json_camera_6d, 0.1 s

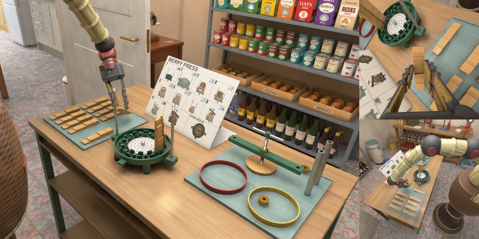R -253 -59 1272, 26 97 1, -95 25 18, 28. Base. Camera 678, 4 -87 -48
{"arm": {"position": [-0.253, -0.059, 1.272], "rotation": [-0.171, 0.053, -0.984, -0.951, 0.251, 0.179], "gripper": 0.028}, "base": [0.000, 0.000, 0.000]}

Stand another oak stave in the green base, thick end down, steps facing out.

{"arm": {"position": [-0.242, -0.058, 1.255], "rotation": [-0.019, -0.195, -0.981, -0.915, 0.398, -0.061], "gripper": 0.018}, "base": [0.000, 0.000, 0.000]}
